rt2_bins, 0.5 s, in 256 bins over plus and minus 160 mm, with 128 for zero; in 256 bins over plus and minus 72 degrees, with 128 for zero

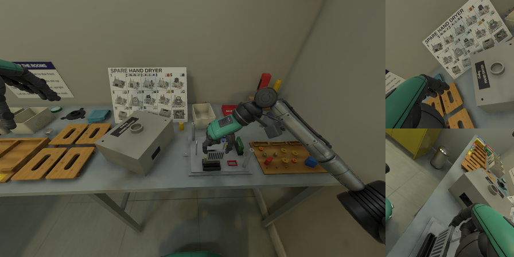R 424 -95 127, 0 0 -100, 0 100 0, 37, tips 15 11 124, 15 82 125, 6 44 63, -10 42 56, -22 41 51. L 417 364 311, 0 0 -100, -100 0 0, 96, tips 15 12 123, 21 -106 124, 4 -106 125, -13 -107 122, -28 -104 102. Base. Camera 145 -2 479, 75 -3 -66, -3 -100 0

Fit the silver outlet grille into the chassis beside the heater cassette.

0 127 131 108 128 128 128 196 128 128 128 128 128 128 128 128 128 128 128 128 128 128 128 128 128 128 128 128 128 0 128 128 128 128 128 128 128 128 128 128 128 128 128 128 128 128 128 128
